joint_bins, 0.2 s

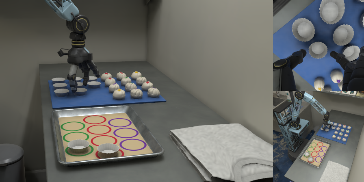R joints -18 15 1 123 1 41 -36, 550 176 56, 2 3 -100, 58 81 3, 77, tips 0 -51 176, 30 124 157, 0 49 178, -30 125 157. Torso joints 383. Base. Camera 367 -1397 523, 26 92 -30, 96 -27 3

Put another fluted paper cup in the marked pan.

128 132 128 130 128 123 128 125 128 128 128 128 127 128 128 128 128 128 127 129 128 128 128 128
